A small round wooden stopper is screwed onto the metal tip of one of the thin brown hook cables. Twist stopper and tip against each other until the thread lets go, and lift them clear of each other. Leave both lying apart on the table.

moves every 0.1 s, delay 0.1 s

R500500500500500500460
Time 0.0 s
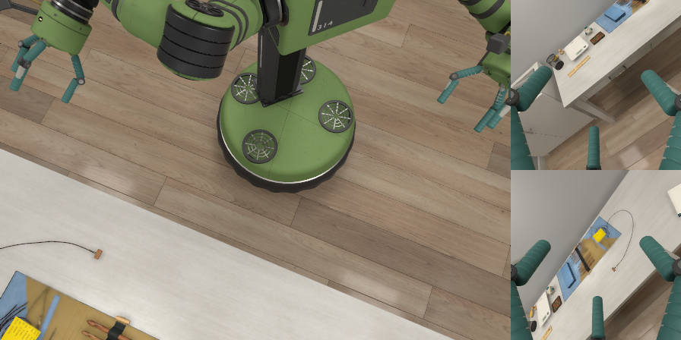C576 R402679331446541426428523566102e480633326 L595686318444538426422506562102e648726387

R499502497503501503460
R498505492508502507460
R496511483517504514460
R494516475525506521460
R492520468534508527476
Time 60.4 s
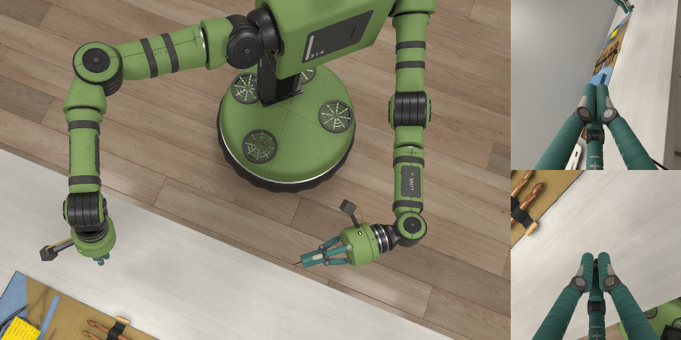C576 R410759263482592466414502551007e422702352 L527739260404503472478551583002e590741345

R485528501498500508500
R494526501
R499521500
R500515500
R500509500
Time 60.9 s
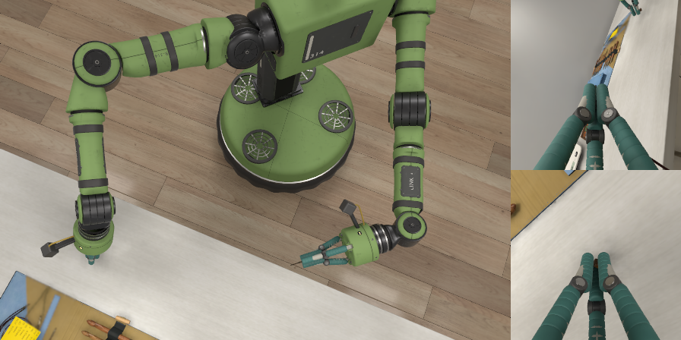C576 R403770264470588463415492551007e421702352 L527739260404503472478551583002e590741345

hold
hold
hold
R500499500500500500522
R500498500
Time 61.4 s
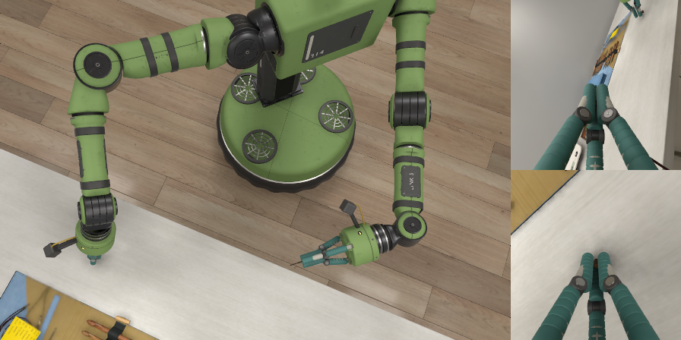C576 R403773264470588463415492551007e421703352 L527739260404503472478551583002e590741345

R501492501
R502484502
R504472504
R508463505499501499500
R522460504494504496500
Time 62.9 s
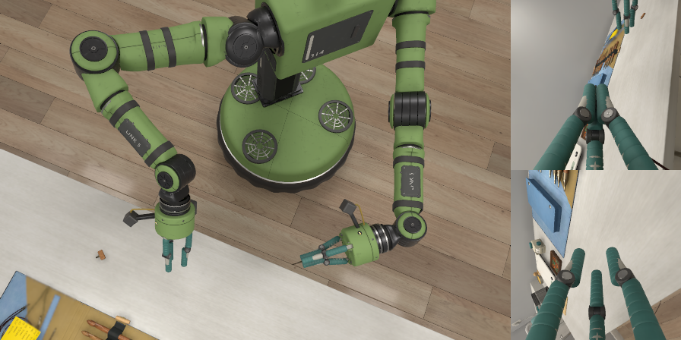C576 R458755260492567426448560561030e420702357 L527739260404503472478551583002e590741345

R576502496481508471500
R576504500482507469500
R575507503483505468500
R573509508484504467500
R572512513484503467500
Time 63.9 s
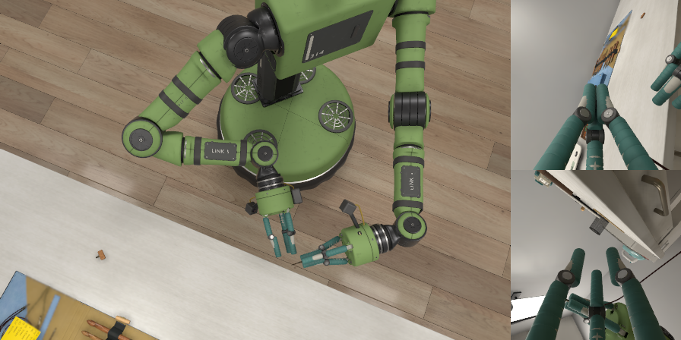C576 R521764268524517404536590525029e436742330 L527739260404503472478551583002e590741345

R551519524492495474500e536551503
R543515509494496481500
R536511493496497487500
R526506480
R518503476499499497500
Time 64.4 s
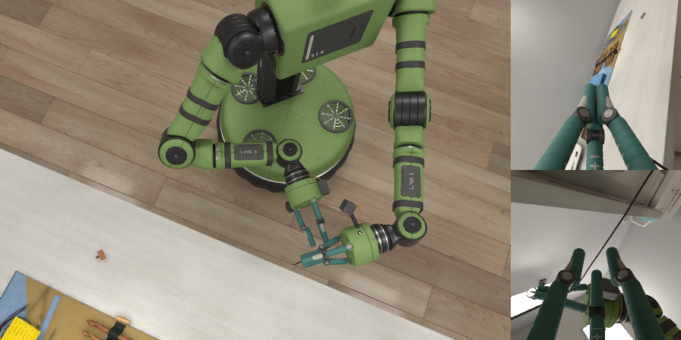C576 R541771273532498405562576519029e452763330 L527739260404503472478551583002e590741345

R511500479
R507499484
hold
R501500496
hold
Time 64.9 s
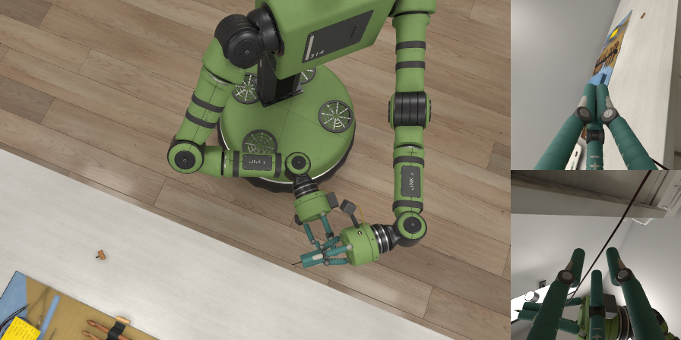C576 R546772266533497406563575519030e458765328 L527739260404503472478551583002e590741345

hold
hold
hold
hold
hold
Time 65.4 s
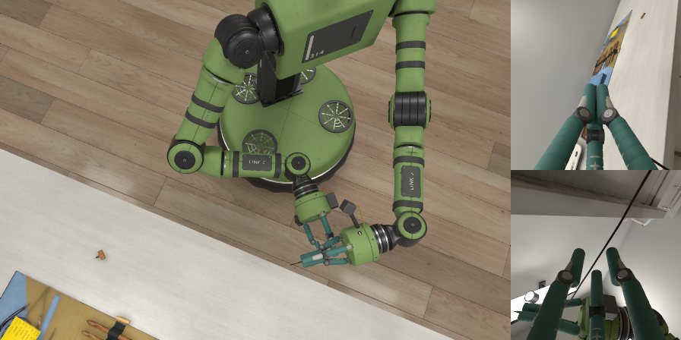C576 R545772266533497406563576519030e458765328 L527739260404503472478551583002e590741345

hold
R500500499500500500470
hold
hold
R500500499
hold
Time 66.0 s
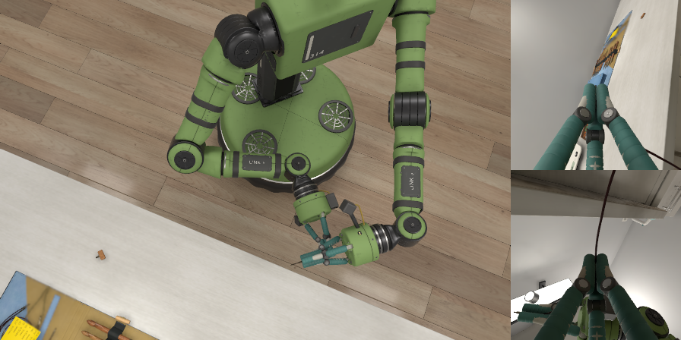C576 R545772266533497406563576519002e458765328 L527739260404503472478551583002e590741345

hold
hold
hold
hold
hold
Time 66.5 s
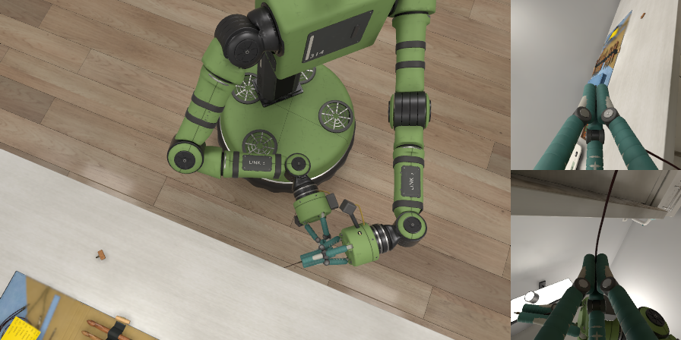C576 R545772265533497406563576519002e458765328 L527739260404503472478551583002e590741345

hold
hold
hold
hold
hold
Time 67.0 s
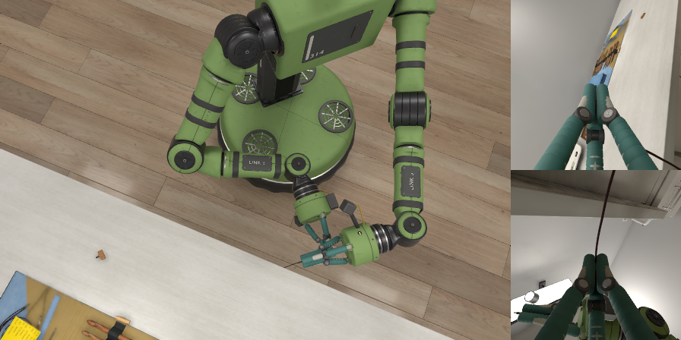C576 R545772265533497406563576519002e458765328 L527739260404503472478551583002e590741345

hold
hold
hold
hold
hold
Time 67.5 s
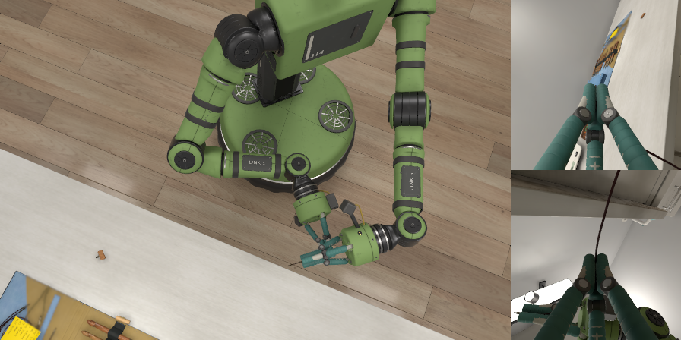C576 R545772265533497406563576519002e458765328 L527739260404503472478551583002e590741345

hold
hold
hold
hold
hold
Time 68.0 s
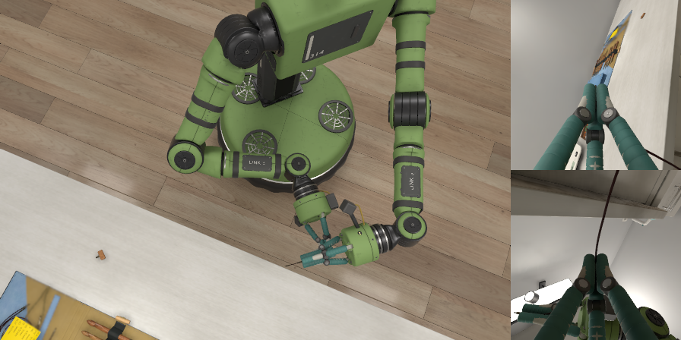C576 R545772265533497406563576519002e458765328 L527739260404503472478551583002e590741345

hold
hold
hold
hold
hold
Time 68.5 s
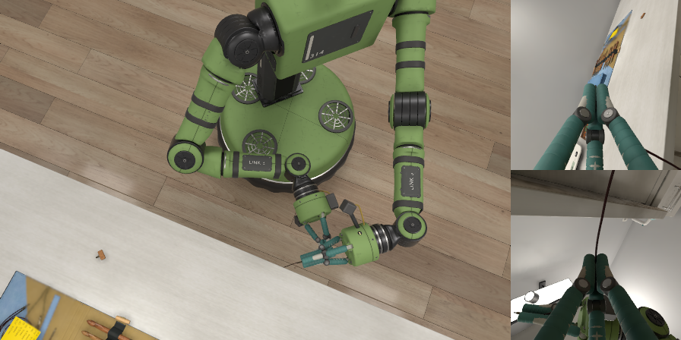C576 R545772265533497406563576519002e458765328 L527739260404503472478551583002e590741345

hold
hold
hold
hold
hold
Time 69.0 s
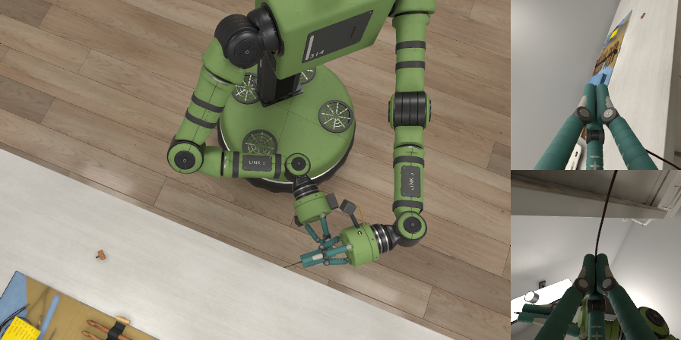C576 R545772265533497406563576519002e458765328 L527739260404503472478551583002e590741345

hold
hold
hold
hold
hold
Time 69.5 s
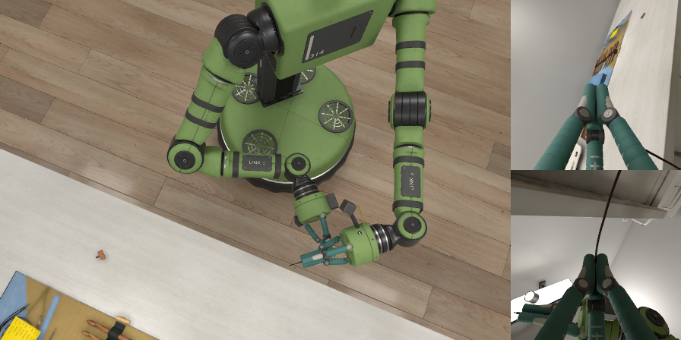C576 R545772265533497406563576519002e458765328 L527739260404503472478551583002e590741345

hold
hold
hold
hold
hold
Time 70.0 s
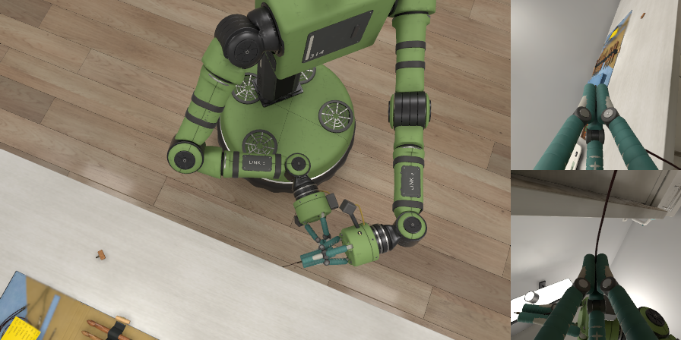C576 R545772265533497406563576519002e458765328 L527739260404503472478551583002e590741345

hold
hold
hold
hold
hold
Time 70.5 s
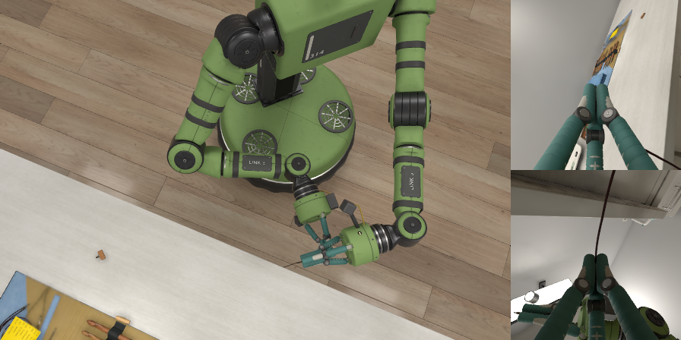C576 R545772265533497406563576519002e458765328 L527739260404503472478551583002e590741345

hold
hold
hold
hold
hold
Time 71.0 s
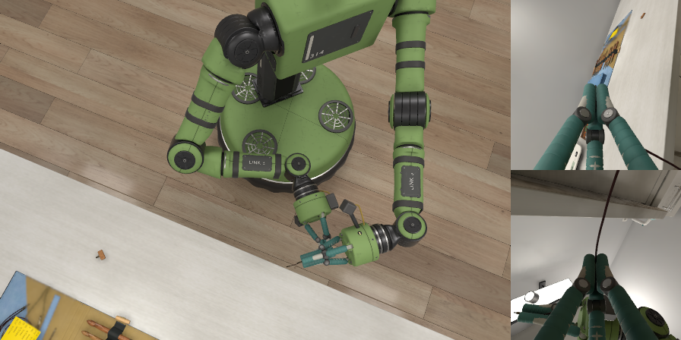C576 R545772265533497406563576519002e458765328 L527739260404503472478551583002e590741345

L501500500500500500540
L502500501500500500540
L508499502500500500540
L514499504500500500540
R500499500 L526497507500500500522
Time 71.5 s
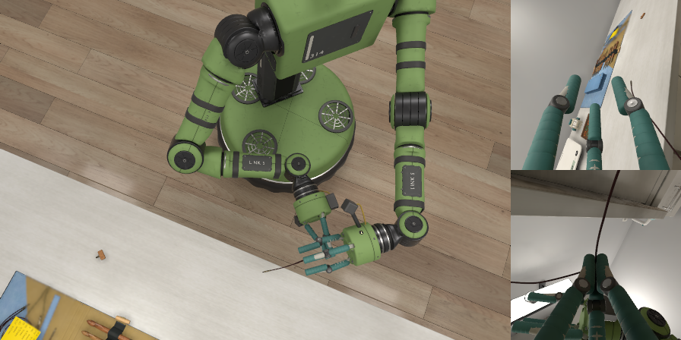C576 R545772265533497406563576519002e458765328 L528739260404503472478551583053e591742345

R500496500 L536496511
R500490500 L547495514e529521512
R500481500 L553494518
R500467500e497487491 L555493525
R500453500e497482487 L552491531
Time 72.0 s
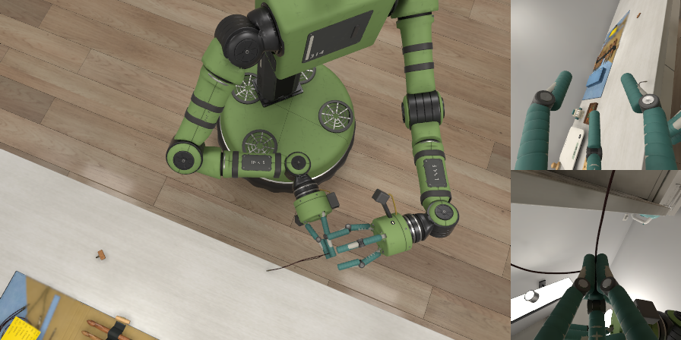C576 R545768265533497406563576520002e457764327 L546737265404504472477551583064e601750349

R500435501e499477482 L546491537
R500421501e502474479 L538491540
R500407501e507467474 L532491538
R500399500e513460470 L527492535
R499394501e518454468 L522493529
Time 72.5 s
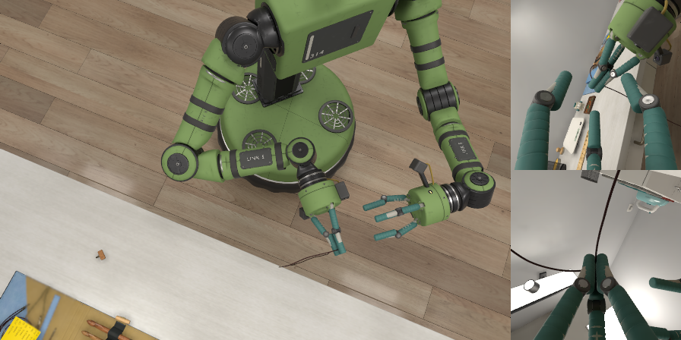C576 R545736265533497406563575520002e458754319 L565733281404504471477551583064e616760360

R497394500e521451470 L518495524
R492399499e517448475 L513496517
R485407496 L509497512
R474421492 L505498507
R462435488
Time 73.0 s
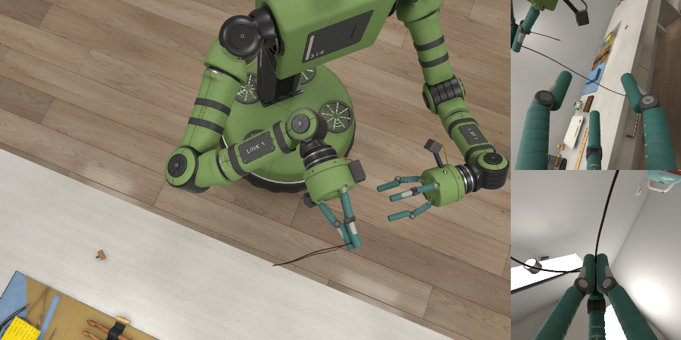C576 R542692265533497405562576519002e465732307 L572731290404503472477551583064e622765366

R447452483500499501500
R435467478500499502500
R425481474502499504500
R418491472503498505500e435490549
R414496471504498508500e441486553
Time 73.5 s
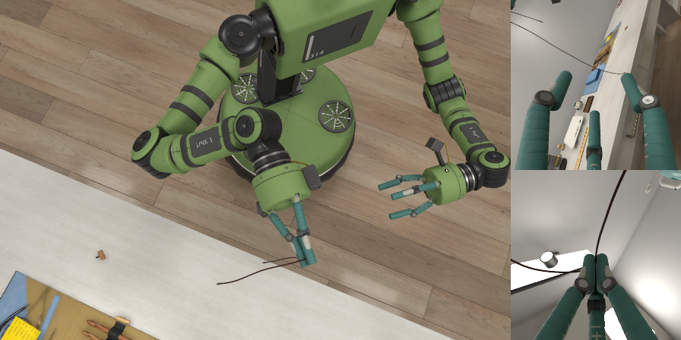C576 R516674256534500406560577521002e449722314 L572731291404503472478551583064e623765367

R413498471506497510500e451485549 L500500500
R418499473507497513500e471486535
R425499475509496516500e488489516
R437500478511495520500e505491494 Le500500501
R448501482512494522500
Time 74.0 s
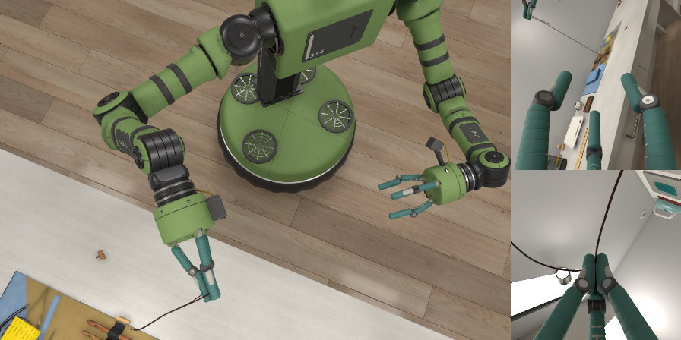C576 R480673243537516408544584532002e430717332 L572731291404503472478551583064e623764367

R464503487513493525500
R477505491515493527500
R491509495516493530500
R500515498517492531500
R508526499517492532500
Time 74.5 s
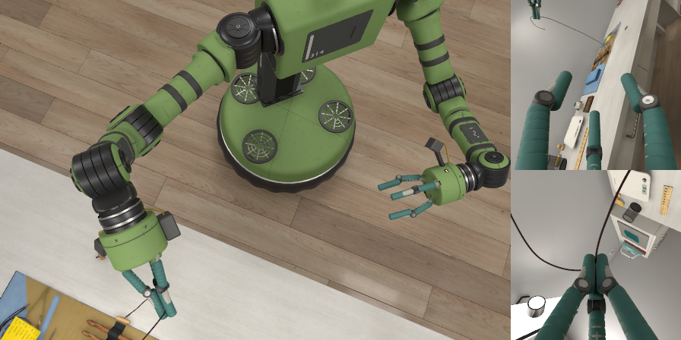C576 R466675238534548419506585553002e440709321 L572731291404503472478551583064e623764367

R513537499517493531500
R519552498517493530500
R523565498516493529500
R528579497515493527500
R531589497514493525500
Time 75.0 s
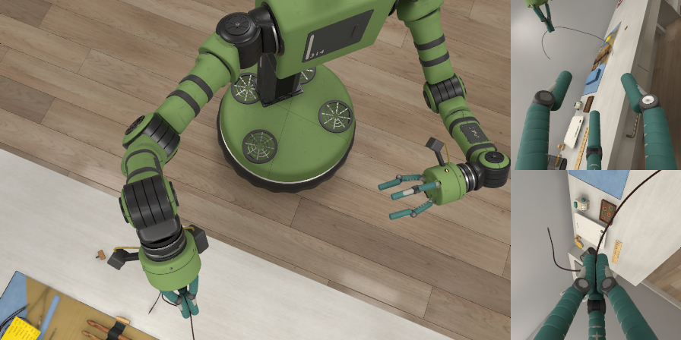C576 R473696238513577438464562570002e450705315 L572731291404503472478551583064e623764367

R534596497513494522500e505531494
R535600497511494519500e506531493
R535599497509495516500
R534596497508496514500
R531588497506497511500
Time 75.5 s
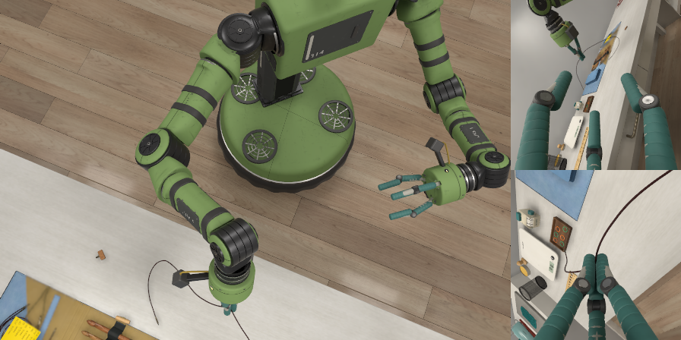C576 R488738236491587452443535574002e453718311 L572731291404503472478551583064e623764367

R528579498505498508500
R523565498503498505500
R519552499502499503500
R513537499501499502500
R509525499
